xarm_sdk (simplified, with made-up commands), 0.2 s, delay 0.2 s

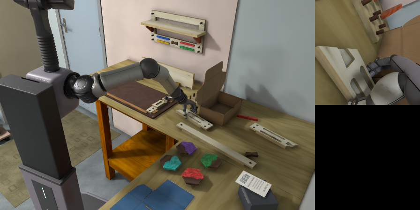R 503 -509 898, -13 -26 -96, 89 -45 0, 53, tips 13 7 105, 20 72 105, 5 72 105, -8 34 54. Base. Camera -699 -840 1728, 78 35 -53, 41 -91 1
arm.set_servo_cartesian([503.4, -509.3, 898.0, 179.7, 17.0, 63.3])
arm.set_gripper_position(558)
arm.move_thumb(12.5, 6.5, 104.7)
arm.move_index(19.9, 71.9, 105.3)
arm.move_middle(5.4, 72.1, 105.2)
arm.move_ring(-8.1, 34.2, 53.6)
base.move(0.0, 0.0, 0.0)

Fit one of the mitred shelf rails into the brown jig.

arm.set_servo_cartesian([503.2, -508.2, 903.8, 179.8, 17.0, 63.3])
arm.set_gripper_position(391)
arm.move_thumb(15.5, 40.5, 96.6)
arm.move_index(18.9, 53.9, 103.3)
arm.move_middle(4.5, 55.5, 101.6)
arm.move_ring(-8.1, 34.2, 49.9)
